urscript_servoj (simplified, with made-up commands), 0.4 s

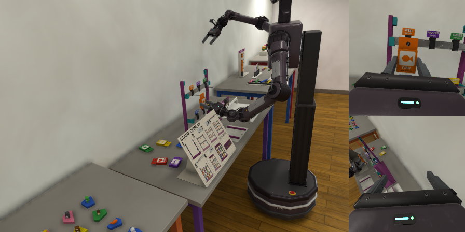R joints 116 60 -94 89 -59 23 83, 628 -223 582, 51 54 -66, 75 -66 4, 110. L joints -9 42 -37 83 52 32 52, 514 307 247, 93 -17 33, -18 -98 0, 52. Torso joints 848. Base. Camera 39 1716 800, 41 -82 -39, -91 -40 -11
right: servoj([2.0203, 1.0474, -1.6344, 1.5600, -1.0336, 0.3990, 1.4551])
right: rq_move(0)
left: servoj([-0.1605, 0.7261, -0.6491, 1.4531, 0.9162, 0.5570, 0.9019])
left: rq_move(135)
set_torso([0.848])
set_base([0.000, 0.000, 0.0000])

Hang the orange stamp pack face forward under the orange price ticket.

right: servoj([2.0206, 1.0481, -1.6341, 1.5612, -1.0338, 0.3988, 1.4555])
left: servoj([-0.0744, 0.6734, -0.6554, 1.3739, 0.8624, 0.5608, 0.8908])
left: rq_move(138)
set_base([0.000, 0.000, -0.0003])
